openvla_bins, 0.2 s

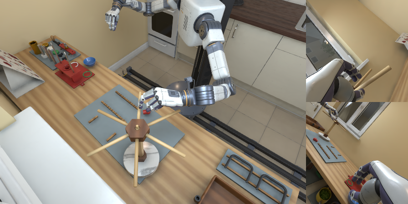R -275 -510 1223, -17 91 38, -20 35 -91, 20, tips 15 29 124, 24 64 126, 6 64 125, -10 40 66, -21 39 60. L -29 18 668, -75 52 40, 65 48 60, 25, tips 15 -27 124, 24 -67 126, 6 -67 125, -10 -40 65, -22 -40 58. Base. Camera 850, 0 -62 -78

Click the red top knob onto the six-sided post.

128 128 128 128 128 128 54 128 128 128 128 128 128 128 128 128 128 128 128 128 128 128 139 121 130 147 126 118 67 128 128 128 128 128 128 128 128 128 128 128 128 129 129 129 128 128 128
